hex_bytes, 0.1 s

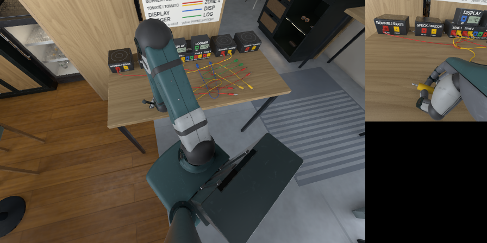R -207 748 523, -57 82 4, 17 7 98, 2, tips 18 35 106, 18 58 107, 7 46 62. Base. Head -41 62. Camera 1579, 0 88 47, 100 0 0

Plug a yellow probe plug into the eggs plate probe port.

8388067D582C887948FFF800800800800800800800800800800800800800800
